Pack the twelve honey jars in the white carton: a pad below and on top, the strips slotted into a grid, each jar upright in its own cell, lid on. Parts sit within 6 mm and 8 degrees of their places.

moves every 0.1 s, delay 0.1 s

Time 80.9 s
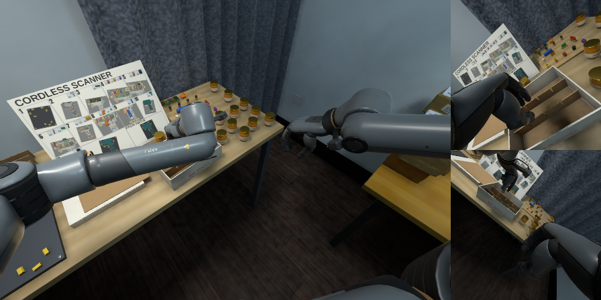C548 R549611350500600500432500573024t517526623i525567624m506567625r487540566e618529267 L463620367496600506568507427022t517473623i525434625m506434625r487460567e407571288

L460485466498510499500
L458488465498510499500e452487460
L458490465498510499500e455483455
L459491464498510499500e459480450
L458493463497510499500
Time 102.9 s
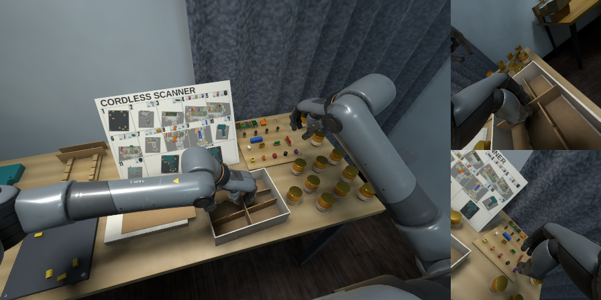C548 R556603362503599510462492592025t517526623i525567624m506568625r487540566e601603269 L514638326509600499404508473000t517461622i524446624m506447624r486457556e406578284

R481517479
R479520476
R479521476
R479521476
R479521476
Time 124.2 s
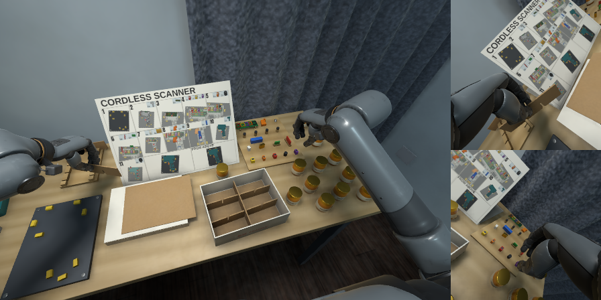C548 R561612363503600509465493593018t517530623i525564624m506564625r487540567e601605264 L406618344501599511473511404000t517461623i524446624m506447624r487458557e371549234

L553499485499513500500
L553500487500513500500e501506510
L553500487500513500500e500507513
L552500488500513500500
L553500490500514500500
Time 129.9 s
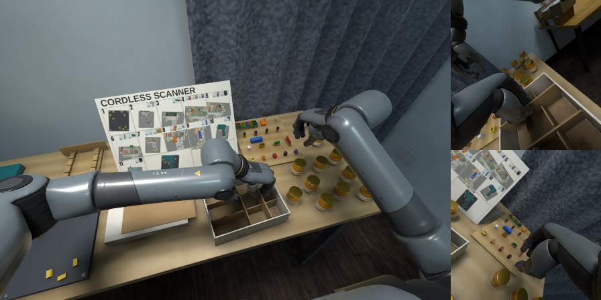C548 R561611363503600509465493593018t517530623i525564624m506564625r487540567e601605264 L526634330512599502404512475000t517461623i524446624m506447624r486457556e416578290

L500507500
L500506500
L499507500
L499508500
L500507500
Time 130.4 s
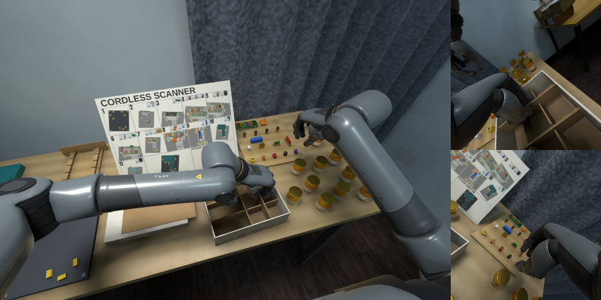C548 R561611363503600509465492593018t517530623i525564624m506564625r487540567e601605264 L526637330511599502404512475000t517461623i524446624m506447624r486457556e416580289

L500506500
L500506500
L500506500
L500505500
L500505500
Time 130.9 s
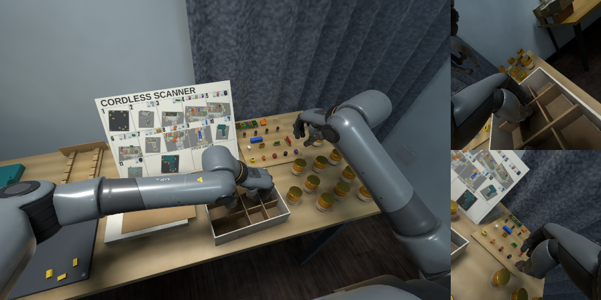C548 R561611363503600509465492593018t517530623i525564624m506564625r487540567e601605264 L527639330512599503404512475000t517461623i524446624m506447624r486457556e416581289

hold
hold
hold
hold
L498503499t501493498i500505499m500503499
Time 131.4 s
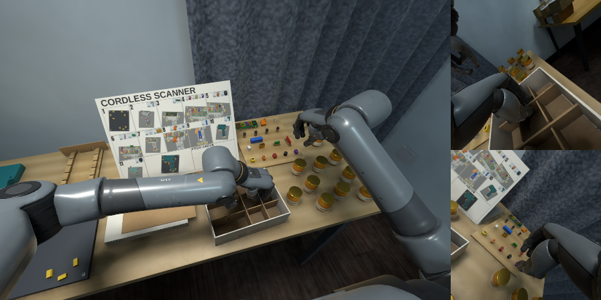C548 R561611363503600509465492593018t517530623i525564624m506564625r487540567e601605264 L527640330512599503404512475000t517461623i524446624m506447624r486457556e417581289

L496501499t500499500i500501500m500501500
Lt500501500i500499500m500499500
Lt500502500i500499500m500499500
Li500498499m500498499
Lt500503500i500498500m500497500
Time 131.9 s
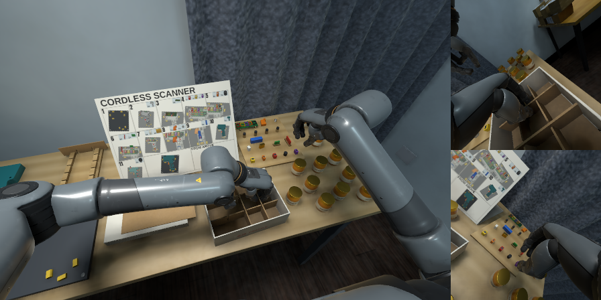C548 R560611363503600509465493593018t517530623i525564624m506564625r487540567e601605264 L526640330512599502404512475002t517463623i524444625m506445625r486457556e416581288

L500499500t500508500i501489500m500490500r500501503
L500497500t500507500i501491500r500501505
L500493500r500501505
L500491500t500502500r500501505e499493503
L500489500r500501505e498492503
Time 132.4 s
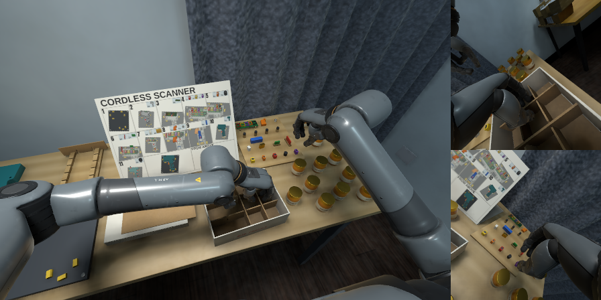C548 R560611363503600509465493593018t517530623i525564624m506564625r487540567e601605264 L526638330511599502404512475019t517470623i525435625m506435624r487458561e415579289

L500487500r500501505e498493502
L500484500e497492502
L500481500
L498476501500499500500
L493472501500498500500
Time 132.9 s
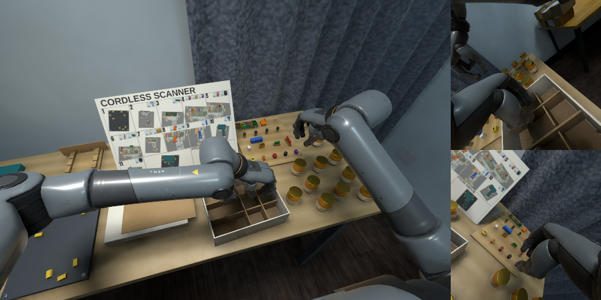C548 R561611363503600509465493593018t517530623i525564624m506564625r487540567e601605264 L526629330511599502404512475020t517471623i525435625m506435625r487459567e414575290

L481475502500496500500
L467482503500492500500
L455487504500489500500
L448491504499488500500
L446493504499487500500
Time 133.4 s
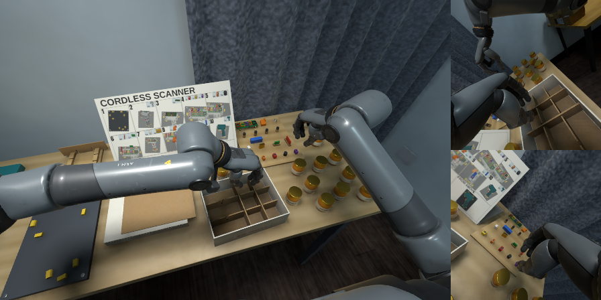C548 R561611363503600509465493593018t517530623i525564624m506564625r487540567e601605264 L509618332511599504408512462020t517471623i525434625m506435625r487459567e398570281

L446493503500487500500
L447493503500487501500e468484468
L447492504499487501500e472482468
L446492504499487501500e474483465
L446493504500487500500e478484464
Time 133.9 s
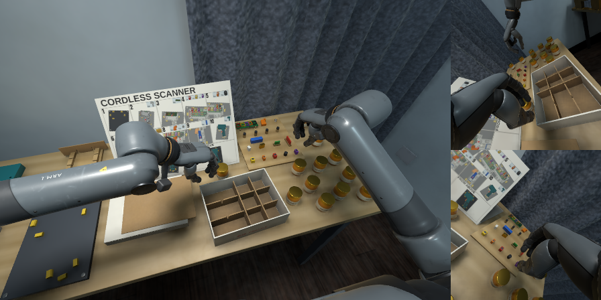C548 R561611363503600509465493593018t517530623i525564624m506564625r487540567e601605264 L479614334510599506421511440020t517471623i525434625m506435625r487459567e380562263

L446494505500487500500e481481465
L446494505499486501500
L446494507499487501500
L446495508500487500500
L446497510500487500500
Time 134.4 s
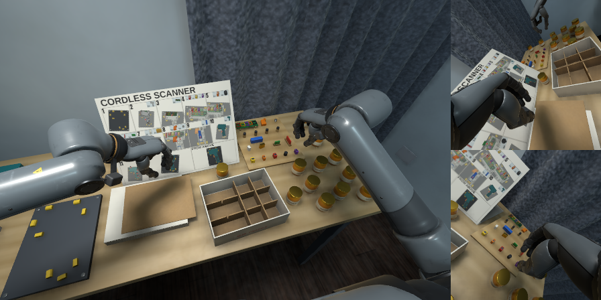C548 R560611363503600509465493593018t517530623i525564624m506564625r487540567e601605264 L449611337507599508438511422020t517471623i525434625m506435625r487459567e372552245

L446498511500487501500
L447500513500487501500
L448501515499487500500
L449503517499486500500
L449504519500486501500
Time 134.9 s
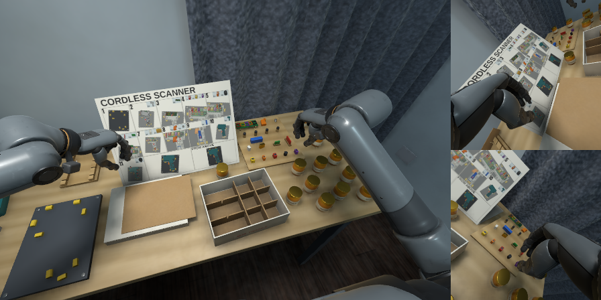C548 R561611363503600509465492593018t517530623i525564624m506564625r487540567e601605264 L420610345505599509459510409020t517471623i525434625m506435625r487459567e371548238

L450506521500487501500
L452508523500487501500e501505509
L454510526500487501500e501508514
L455511528500487501500e503511519
L457513530501487501500
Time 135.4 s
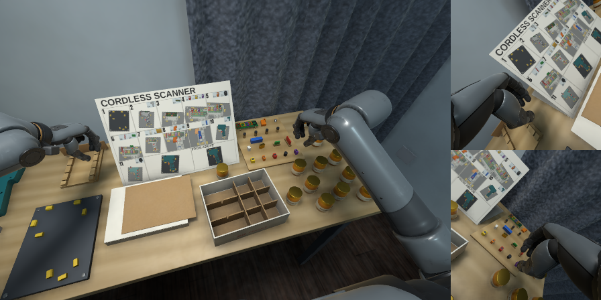C548 R561611363503600509465493593018t517530623i525564624m506564625r487540567e601605264 L393615358503600509483510402020t517471623i525434625m506435625r487459567e372552244

L458514532501487501500
L460516533500487501500
L463517534500487501500
L467518536501487501500
L472518536501488501500
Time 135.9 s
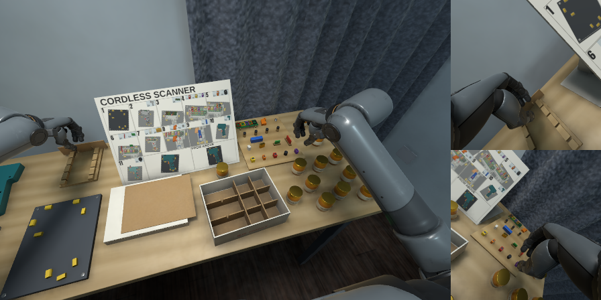C548 R561610363503600509465492593018t517530623i525564624m506564625r487540567e601605264 L370623376501600509508509401020t517471623i525434625m506435625r487459567e379561261

L482514528501491501500
L490509518500495502500
L496504509
L499501502501499501500
L500499500
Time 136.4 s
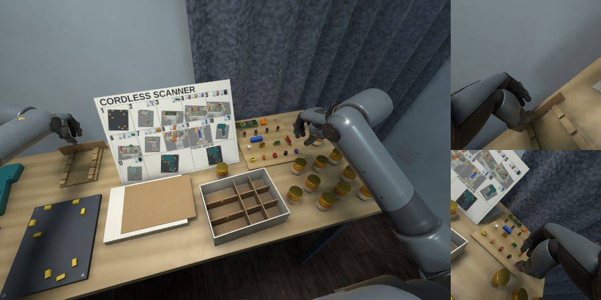C548 R560611363503600509465493593018t517530623i525564624m506564625r487540567e601605264 L363629386499600509520509402020t517471623i525434625m506435625r487459567e387566272

hold
L500501500t500498500i500502500m500503500
L500504500i500501500m500501500
L500507500t501488497i500506499m500506498r500500498
L500511500t500498500i500503500m500502500r500501500
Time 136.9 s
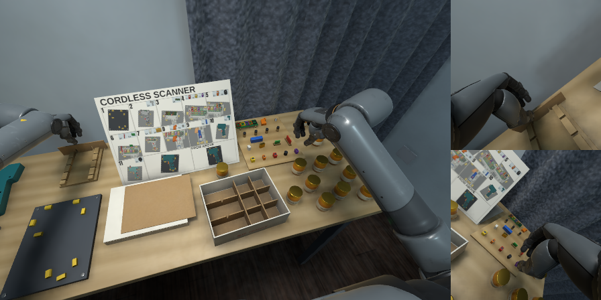C548 R560611363503600509465493593018t517530623i525564624m506564625r487540567e601605264 L363630386499600510520510403016t517469623i525436624m506437624r487459567e387567272

L501515500t501493498i500504499m500505499r500500499
L501515500t500504502i500500501m500499501r500500501e505503505
L500512500t500497499i500502499m500502499e505502503
L500509500t501490497i500506498m500505498r500500497
L500507500t500503501i500499500m500499501r500500501
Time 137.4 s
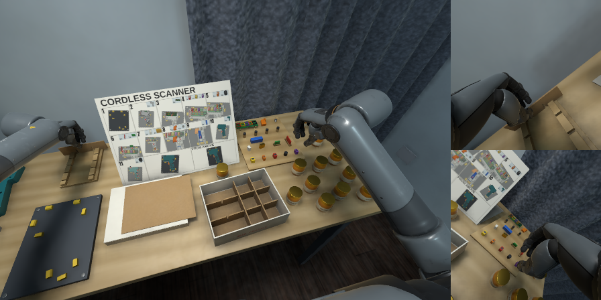C548 R561611363503600509465493593018t517530623i525564624m506564625r487540567e601605264 L363638386499600510520510403006t517464622i525440624m506441624r487460566e390570274

L499502500r500500501
Lt499509503i500496502m500496502
Lt499503501i500499501
Lt500501500
hold
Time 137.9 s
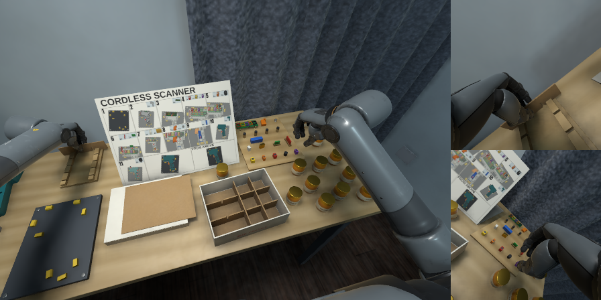C548 R561611363503600509465493593018t517530623i525564624m506564625r487540567e601605264 L363639386499600510520510403013t517468624i525438625m506439625r487460567e390570274

Lt500494500i500505500m500505500
L500501501i499506500m500506500
Lt500494500i499507500m500506500
Lt500494499i499507499m500506499
Lt500497499i500503499m500502499
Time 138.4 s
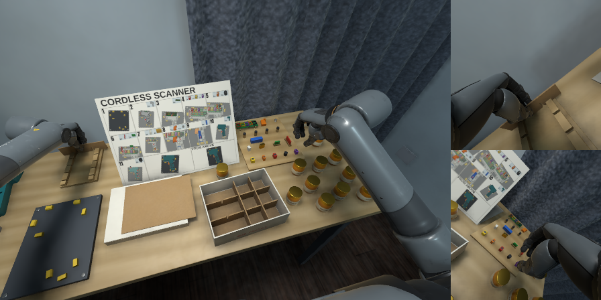C548 R561611363503600509465493593018t517530623i525564624m506564625r487540567e601605264 L363639386499600510520510403001t517462624i524445625m506445625r487460567e391570274

Lt501491497i500504498m500503498r500500498
Lt502485495i500506497m500505497r500500497
L500497500t502484494i499508497m500507497
L500493500r500500497
L500487500i499509497r500500497
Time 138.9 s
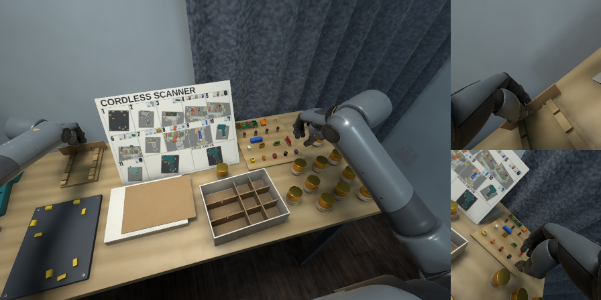C548 R561611363503600509465493593018t517530623i525564624m506564625r487540567e601605264 L363638386499600510520510403000t517460623i524445625m506446625r487460564e390570274

L501481499m500507496
L500475499r500500497
L501473495500501500500
L505473486500504500500
L510475474500508500500r500499498
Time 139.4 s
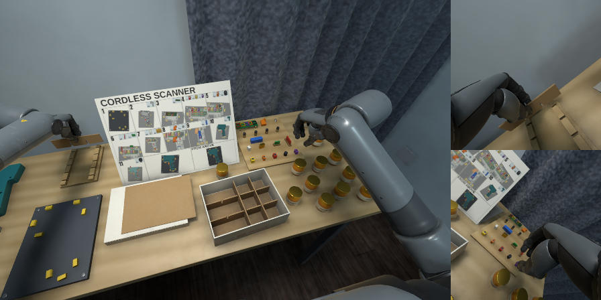C548 R561611363503600509465493593018t517530623i525564624m506564625r487540567e601605264 L363626385498599510519510402000t517460623i524446625m506446624r487460559e383564267

L516480464500511500500
L523484458500513499500e478478456
L530487458499514499500m500506497r500499498e483477459
L535490461499515500500e488479464
L540494465499515500500
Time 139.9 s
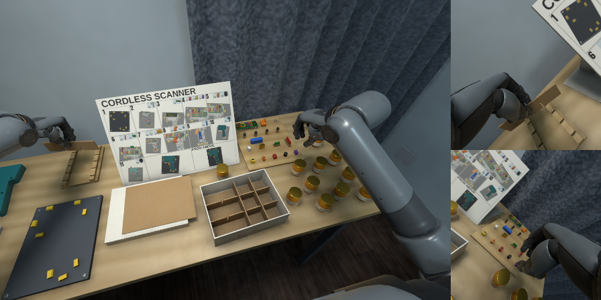C548 R561612363503600509465493593018t517530623i525564624m506564625r487540567e601605264 L375616365499599511496511401000t517460623i524446625m506446624r487458557e373553246

L542494468499515499500
L544496470499515499500
L546497472499515499500
L547498474500514499500
L548499476500514499500
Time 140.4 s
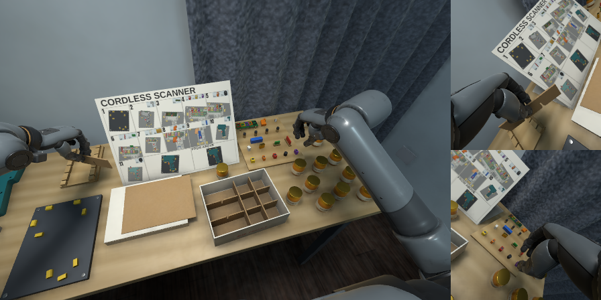C548 R561611363503600509465493593018t517530623i525564624m506564625r487540567e601605264 L399613348501599510469510405000t517460623i524446625m506446624r486458556e371546235

L549500477499515500500
L550500479499515500500
L550500481500515500500
L550501482500514500500
L550502482500514500500e501506510
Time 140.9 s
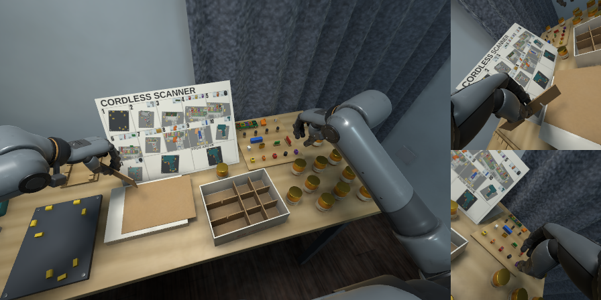C548 R561611363503600509465493593018t517530623i525564624m506564625r487540567e601605264 L426613336503599510445510417000t517460623i524446625m506446624r486458556e371547235

L551502483500515499500e502507515
L551503484500515500500
L551503485500514500500
L551504486500514500500
L551504487500514500500
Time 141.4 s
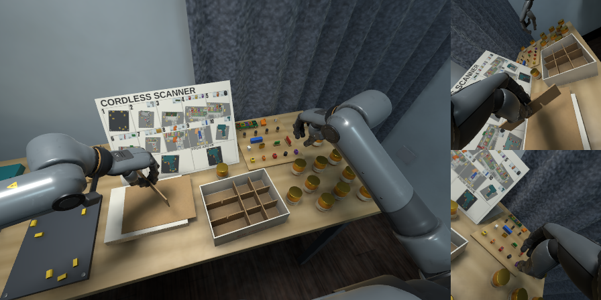C548 R561611363503600509465493593018t517530623i525564624m506564625r487540567e601605264 L454615327505599509424510435000t517460623i524446625m506446624r486458556e373554245

L552505488500514500500
L552505489501515500500
L552506491501515500500e518519536
L551507493500514500500
L548509498500513500500
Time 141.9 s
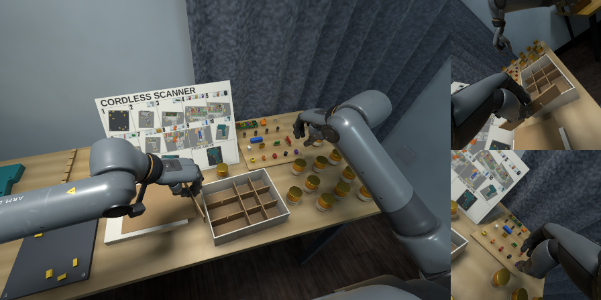C548 R561611363503600509465493593018t517530623i525564624m506564625r487540567e601605264 L483618321507599508410509458000t517460623i524446625m506446624r486458556e382566264

L541509502501512500500
L528507504501509499500
L515505504500505499500
L506502502
hold
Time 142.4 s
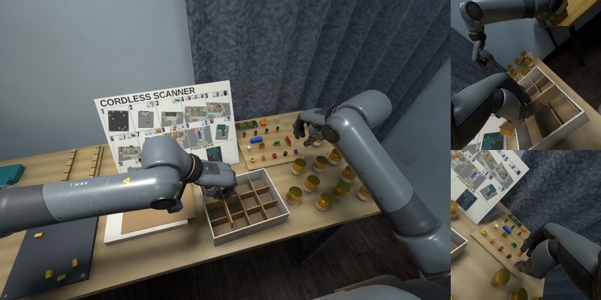C548 R560612363503600509465493593018t517530623i525564624m506564625r487540567e600605264 L499622322508599507404510474000t517460623i524446625m506446624r486458556e391570275

hold
L500500500
hold
L500502500501500501500
L501503499
L501504499
